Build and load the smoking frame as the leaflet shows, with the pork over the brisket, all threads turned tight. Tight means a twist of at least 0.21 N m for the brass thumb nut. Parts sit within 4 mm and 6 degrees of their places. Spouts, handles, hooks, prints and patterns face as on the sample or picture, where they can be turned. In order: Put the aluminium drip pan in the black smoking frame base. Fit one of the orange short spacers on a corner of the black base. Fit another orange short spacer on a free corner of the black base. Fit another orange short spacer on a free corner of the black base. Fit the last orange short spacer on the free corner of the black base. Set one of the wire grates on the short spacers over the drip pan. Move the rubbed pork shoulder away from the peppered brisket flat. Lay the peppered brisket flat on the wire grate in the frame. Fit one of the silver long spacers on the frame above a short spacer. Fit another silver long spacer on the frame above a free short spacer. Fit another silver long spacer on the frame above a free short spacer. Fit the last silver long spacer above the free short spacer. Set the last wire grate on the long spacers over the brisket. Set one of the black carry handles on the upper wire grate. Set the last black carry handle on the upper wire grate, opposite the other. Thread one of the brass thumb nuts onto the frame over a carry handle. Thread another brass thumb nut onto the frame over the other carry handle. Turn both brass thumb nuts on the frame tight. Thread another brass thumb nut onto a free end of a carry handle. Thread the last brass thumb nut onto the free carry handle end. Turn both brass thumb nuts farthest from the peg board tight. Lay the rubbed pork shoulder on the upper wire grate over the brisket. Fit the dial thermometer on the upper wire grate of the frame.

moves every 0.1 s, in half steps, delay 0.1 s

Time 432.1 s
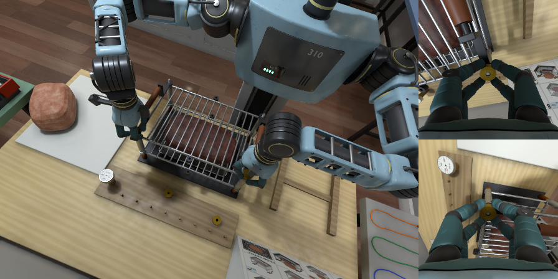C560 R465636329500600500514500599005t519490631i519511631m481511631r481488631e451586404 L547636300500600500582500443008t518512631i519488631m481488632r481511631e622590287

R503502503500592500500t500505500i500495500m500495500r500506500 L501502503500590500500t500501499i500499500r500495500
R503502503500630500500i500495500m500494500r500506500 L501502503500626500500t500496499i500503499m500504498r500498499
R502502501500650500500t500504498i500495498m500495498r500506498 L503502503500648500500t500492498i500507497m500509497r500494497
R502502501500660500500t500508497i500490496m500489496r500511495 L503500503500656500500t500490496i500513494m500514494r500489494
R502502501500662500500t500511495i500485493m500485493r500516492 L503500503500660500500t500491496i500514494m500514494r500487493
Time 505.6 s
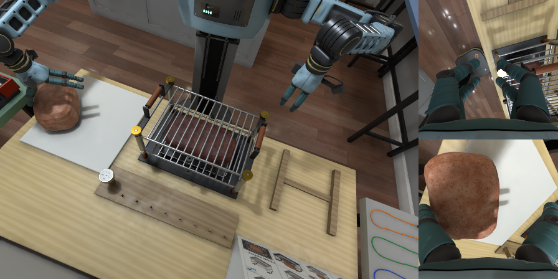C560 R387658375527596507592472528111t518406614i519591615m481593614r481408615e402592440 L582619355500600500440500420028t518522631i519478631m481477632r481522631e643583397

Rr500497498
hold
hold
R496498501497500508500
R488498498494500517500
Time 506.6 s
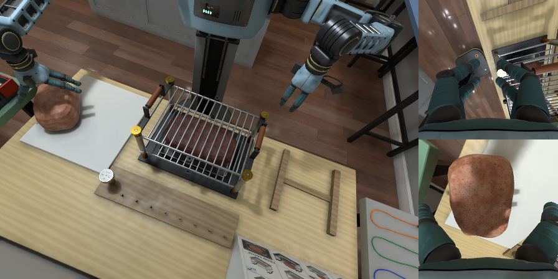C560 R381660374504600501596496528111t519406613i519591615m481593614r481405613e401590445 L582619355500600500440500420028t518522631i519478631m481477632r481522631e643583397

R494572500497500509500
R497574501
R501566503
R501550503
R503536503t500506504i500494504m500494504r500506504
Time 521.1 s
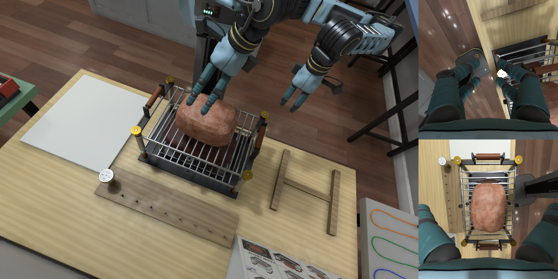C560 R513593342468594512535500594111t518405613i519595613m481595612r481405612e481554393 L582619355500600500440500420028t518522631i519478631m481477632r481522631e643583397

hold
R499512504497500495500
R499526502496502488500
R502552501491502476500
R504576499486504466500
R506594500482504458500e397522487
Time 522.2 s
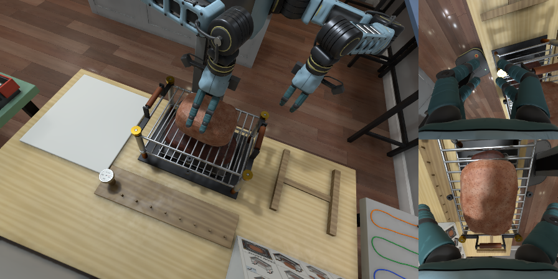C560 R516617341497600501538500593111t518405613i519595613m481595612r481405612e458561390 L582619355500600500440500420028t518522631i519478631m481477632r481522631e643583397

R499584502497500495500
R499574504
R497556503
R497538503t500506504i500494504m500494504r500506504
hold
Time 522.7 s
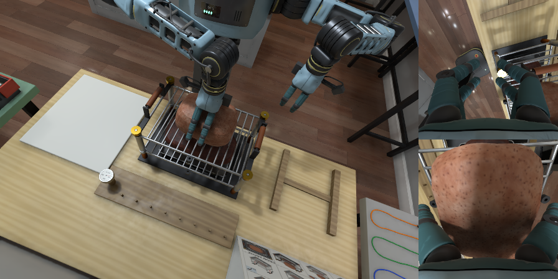C560 R516632341500600500538500593111t518406613i519594613m481595613r481405612e456567388 L582619355500600500440500420028t518522631i519478631m481477632r481522631e643583397

Rt500506504i500495504m500494504r500506504
Rt500506503i500494503m500494503r500506503
R497504501t500506503i500494503m500494503r500506503
Rt500505503i500494503m500494503r500506503
R499500504t500506504i500495503m500494504r500506504
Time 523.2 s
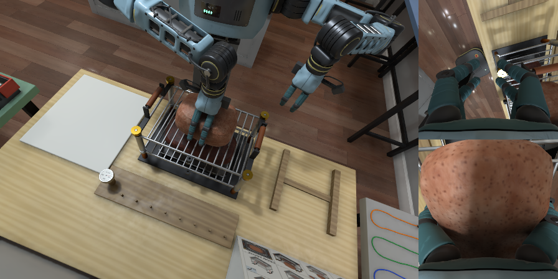C560 R516633341500600499538501593111t518418621i519583620m481583621r481417621e456568388 L582619355500600500440500420028t518522631i519478631m481477632r481522631e643583397

R499500504t500506504i500494504m500494504r500506504
R499500504i500494504
R499500504t500499499m500500501r500501500
R499500504i500495504m500501500r500499500
R499498504t500504503i500495503m500494504r500506504
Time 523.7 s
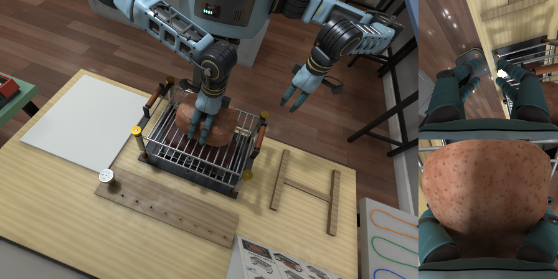C560 R516633341500600499538501593111t518419622i519579623m481581622r481419622e456568388 L582619355500600500440500420028t518522631i519478631m481477632r481522631e643583397

Rt500513507i500484507m500482509r500518509
Rt500520509i500473509m500471511r500529511
Rt500520508i500471509m500469509r500531510
Rt500517506i500474507m500473507r500527508
R497504501t500531507i500460506m500460506r500541507
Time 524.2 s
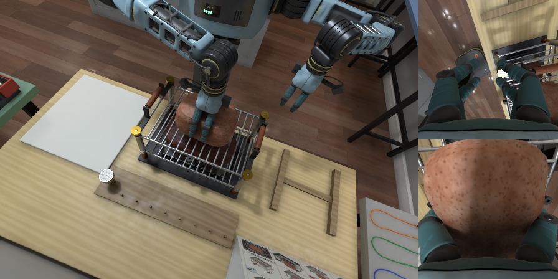C560 R517632341500600499538501593111t518431628i519566629m481567629r481432628e456567388 L582619355500600500440500420028t518522631i519478631m481477632r481522631e643583397

Rt500530506i500461505m500461505r500540506
Rm500462504r500539505
R497506503t500525503i500464502r500537503
R497496503m500464503
R497482503e506486502
R497470503t500524502i500465501m500463502r500536502
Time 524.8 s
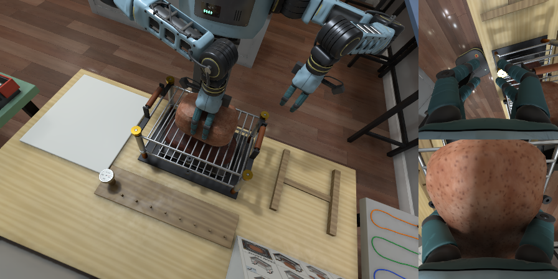C560 R516631341500600499538501593102t518441630i519559631m481561631r481440631e456567388 L582619355500600500440500420028t518522631i519478631m481477632r481522631e643583397

R499462504
R496460507500496500500i500465501
R493464508500494500500t501523502i500465501m500463501r500536501
R492476510
R495480509500496500500
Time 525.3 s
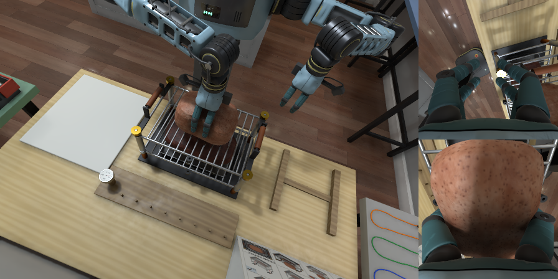C560 R516627341500600500536500593099t519443631i519558631m481559631r481442631e456564389 L582619355500600500440500420028t518522631i519478631m481477632r481522631e643583397

R498494506t500523502
R499504504
R499514504
R499526504t500522502i500466501m500465501r500534501
R498520506t500507502i500483503m500482503r500517503
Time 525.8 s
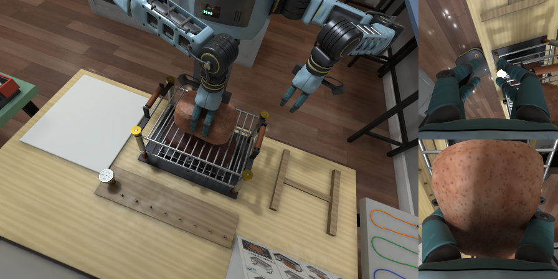C560 R516630341500600500535500594099t518443631i519558631m481559631r481442631e455566389 L582619354500600500440500420028t518522631i519478631m481477632r481522631e643583397

R498514506t500481494i500515496m500514496r500485496
R499510504t500468485i500533484m500532484r500467484
Rt500473485i500530482m500529483r500471483
Rt500479484i500523482m500523483r500478483
Rt500488488i500514486m500514486r500486487
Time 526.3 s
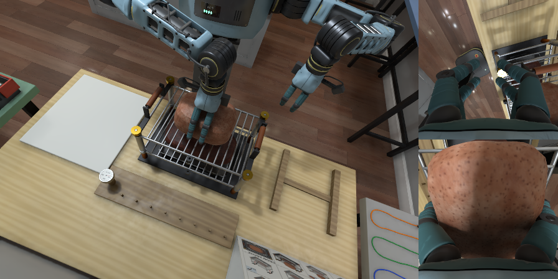C560 R516632342500600500535500594111t518408615i519591616m481591616r481409616e455567389 L582619355500600500440500420028t518522631i519478631m481477632r481522631e643583397

Rt500493492i500508491m500508491r500492491
Rt500497497i500499501m500504495
Rt500498497i500496504m500498502r500498498
Rt500500499i500496504m500496504r500500499
Rt501500500m500496505r500500501
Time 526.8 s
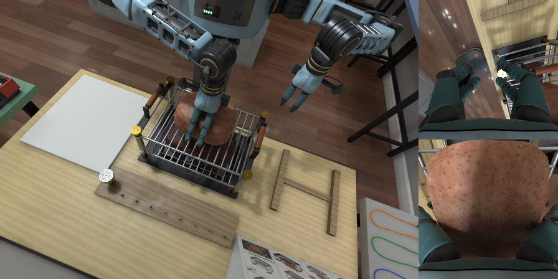C560 R516632342500600500535500594111t518402609i519596611m481598609r481401608e455567388 L582619355500600500440500420028t518522631i519478631m481477632r481522631e643583397

Rt501500499i500499501r500501501
R499498502t500501500m500499501r500501500
R499484502t500501501r500502502
R497464501m500499501
R497432501t500498498r500499498e506470508
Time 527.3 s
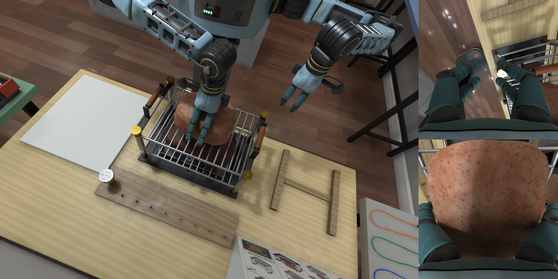C560 R516631342500600500535500594111t519406613i519594613m481595613r481406613e455566389 L582619355500600500440500420028t518522631i519478631m481477632r481522631e643583397

R497404503501500503500r500500499e511458512
R497382503505500510500r500499500e534448511
R494370504509500522500
R492366504515500539500
R492368506518500548500
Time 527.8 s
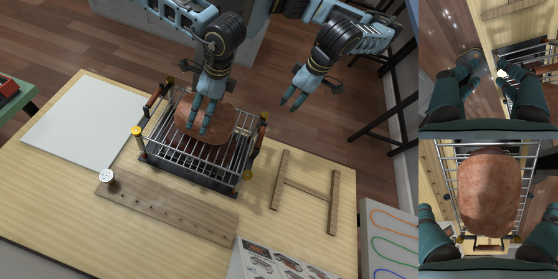C560 R515612342494600503535500594111t519407614i519594613m481594613r481405613e462557391 L582619355500600500440500420028t518522631i519478631m481477632r481522631e643583397

R493388508518500548500
R493416508515500539500
R495448509
R494474506504500514500
hold
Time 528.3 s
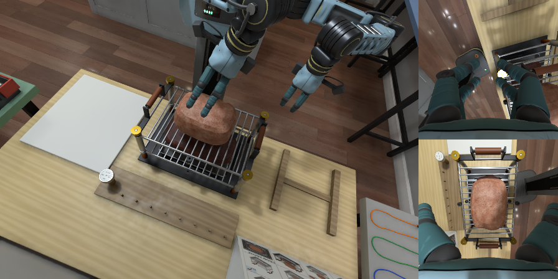C560 R514594342470595512535500594111t519407614i519594613m481594613r481405613e480554392 L582619355500600500440500420028t518522631i519478631m481477632r481522631e643583397

hold
hold
hold
R499512504497500495500
R499526504496500488500
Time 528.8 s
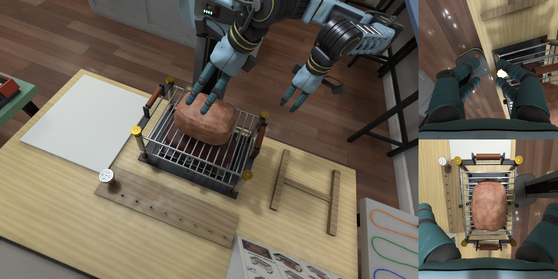C560 R513593342468594512535500594111t519407614i519594613m481594613r481405613e480555392 L582619355500600500440500420028t518522631i519478631m481477632r481522631e643583397

R501554503491500476500e437502492
R503576503488500466500e412508492
R505594504484500459500e398518491
R505604504485502457500e396532490
R504604506487502462500e412538492
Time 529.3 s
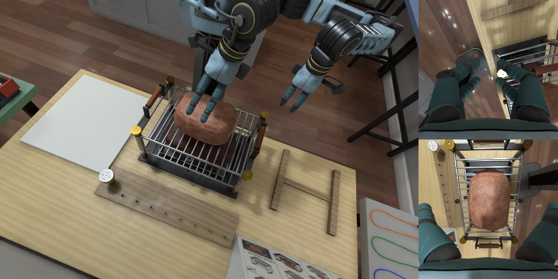C560 R515606342484599505535501594111t519407614i519594613m481594613r481405613e465556391 L582619355500600500440500420028t518522631i519478631m481477632r481522631e643583397

R504602506491502472500
R503596505
R501590504497500491500
R499582504
R499574504
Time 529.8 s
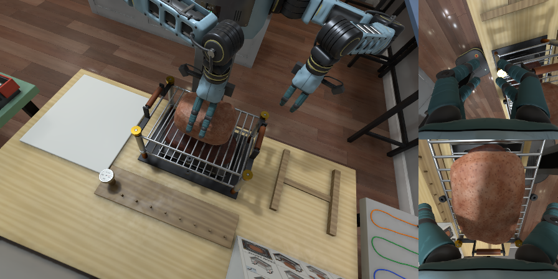C560 R516625342499600500536500593111t519407614i519594613m481594613r481405613e456564389 L582619355500600500440500420028t518522631i519478631m481477632r481522631e643583397

R499556504
R497540501t500506504i500495504m500494504r500506504e503512497
Re503506499
R499510504t500506504i500495504
R499506504t500506503i500495503m500494503r500506504
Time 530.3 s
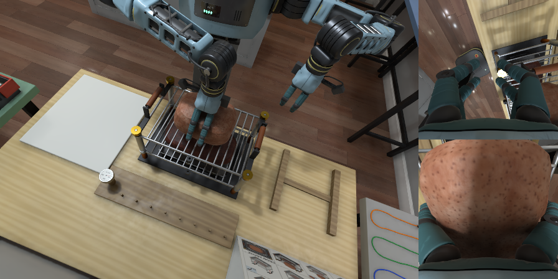C560 R516633342500600499535501594111t519413618i519591616m481589617r481410616e456567388 L582619355500600500440500420028t518522631i519478631m481477632r481522631e643583397

Rt500506503i500495503m500494503r500506503
R499504504t500505503i500495503m500494503r500506503
R499502504t500506504i500494503m500495503r500506503
R499500504i500495503m500494504r500506504
Ri500495503r500506504
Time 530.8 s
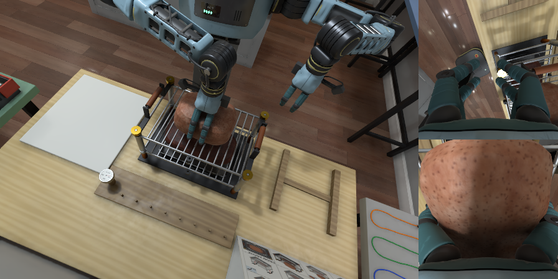C560 R516633342500600499535501594111t519420622i519583620m481581621r481418621e456567388 L582619355500600500440500420028t518522631i519478631m481477632r481522631e643583397

R499500504t500499499i500494504
Rm500501500
R499500504i500495504m500501500r500499500
R499500504i500495504
Ri500494504m500502499
Rt500504502i500493503m500497501r500508504
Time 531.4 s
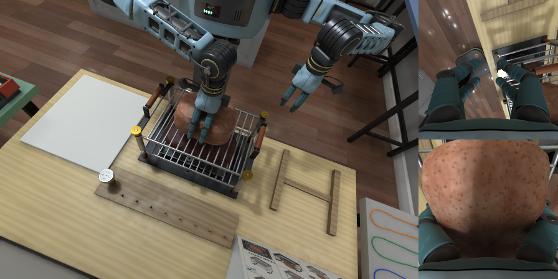C560 R516632342500600500535500594111t519419621i519578624m481582622r481418621e456567388 L582619355500600500440500420028t518522631i519478631m481477632r481522631e643583397

Rt500511506i500483507m500486507r500519509
Rt500517508i500472509m500475510r500529511
Rt500518508i500470509m500474510r500530510
Rt500516506i500472507m500477507r500527508
R497504503t500522509i500466508m500471508r500534509
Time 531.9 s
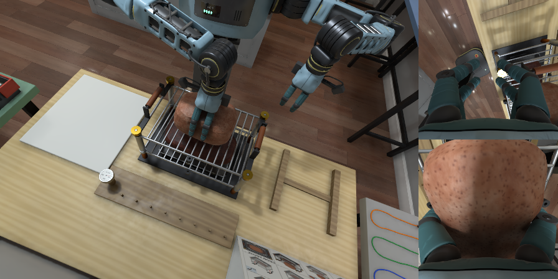C560 R516632342500600500536501593111t519430627i519565629m481567628r481432628e456566389 L582619355500600500440500420028t518522631i519478631m481477632r481522631e643583397

R497494503t500531507i500459503m500462507r500542505
R497482503i500460502
R499472504i500462501m500465505
R499464502t500523503i500464500r500536502
R499462502t500523503m500467503r500536502
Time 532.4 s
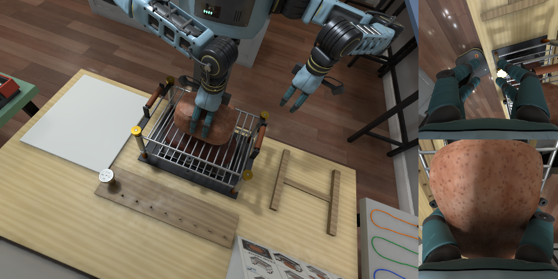C560 R516630342500600500535500594101t519440631i519557631m481560632r481440631e456565389 L582619354500600500440500420028t518522631i519478631m481477632r481522631e643583397

R500464500i500465500
R500476500t500523503m500467502r500536501
R501490503
R501494503
R499502504
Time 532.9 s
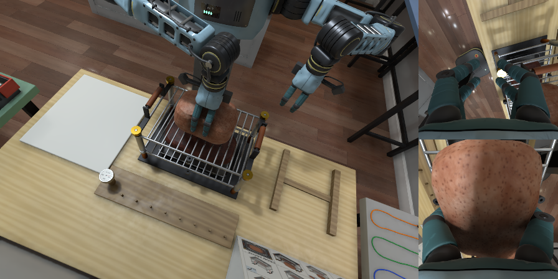C560 R516628341500600500535500594099t519441631i519557631m481559632r481442631e456565389 L582619355500600500440500420028t518522631i519478631m481477632r481522631e643583397

R499506504e505504497
R498522506r500534501e503508497
R498520506t500510502i500481502m500482503r500519503e503510497
R499516504500498500500t500484495i500513497m500512496r500488497e505508497
R499512502t500470485i500533484m500531484r500469485
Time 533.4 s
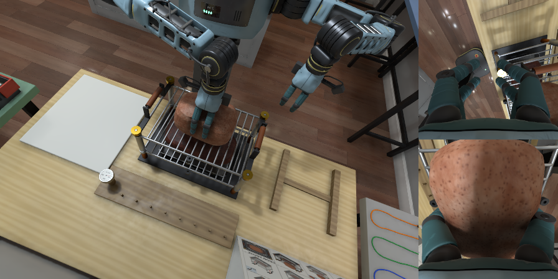C560 R516631341500600499535501594111t519432628i519565629m481567629r481433629e456566389 L582619355500600500440500420028t518522631i519478631m481477632r481522631e643583397

Rt500473484i500531482m500529482r500471483
Rt500480484i500524482m500523482r500477483
R497502503t500490491i500512489m500514487r500486486
Rt500497497i500502498m500503497r500492491
Rt500498498m500497502
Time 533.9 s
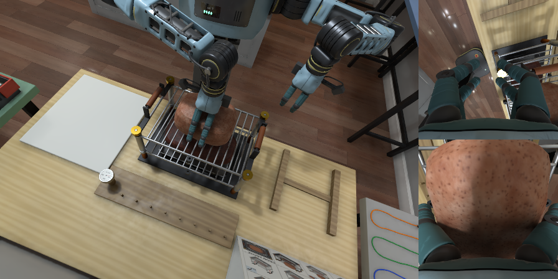C560 R516632341500600500535500594111t519407614i519595613m481597610r481402610e456566388 L582619355500600500440500420028t518522631i519478631m481477632r481522631e643583397

Rt500499499m500496504r500496495
Ri500500501m500499501
Rt500498498r500499499
Rr500501500
R499498504t500498498r500502501
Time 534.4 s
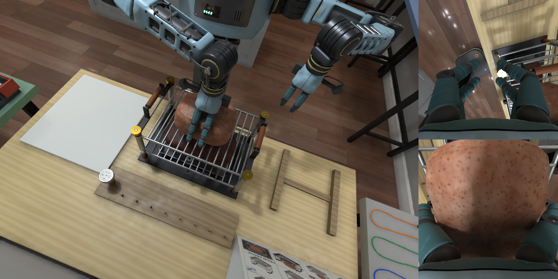C560 R516632341500600500534500594111t519407614i519595613m481595613r481402609e456566388 L582619355500600500440500420028t518522631i519478631m481477632r481522631e643583397

R499484504i500499500r500501500
R499464502i500499500
R497432501r500494494
R497404501t500499499r500495496
R494382504503500509500i500501499r500496496e530450510
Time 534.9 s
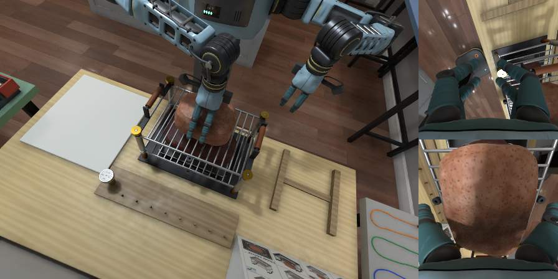C560 R516624341500600500535500594111t519406613i519592615m481595613r481408614e456564389 L582619355500600500440500420028t518522631i519478631m481477632r481522631e643583397

R494370506508500522500r500498498e558446511
R492366506515500539500e597450511
R489368507520500549500e629460511
R491390508518500548500i500501499
R492416510515500539500
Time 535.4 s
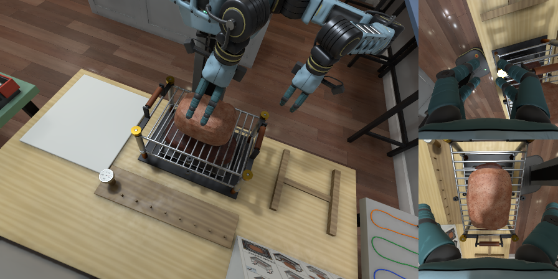C560 R514600341478597508535500594111t519406613i519594613m481595613r481408615e472555392 L582619355500600500440500420028t518522631i519478631m481477632r481522631e643583397

R493448508509500524500
hold
hold
hold
R499500504499500502500
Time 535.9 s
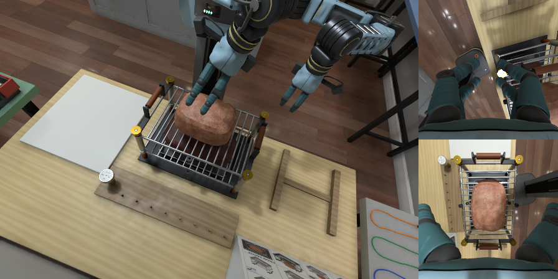C560 R513593342469594512535500594111t519406613i519594613m481595613r481408615e481554393 L582619355500600500440500420028t518522631i519478631m481477632r481522631e643583397

hold
hold
Rt500502502i500498502m500497503r500501501
Rt500511509i500489509m500488510r500509508
Rt500521515i500479515m500479515r500519514
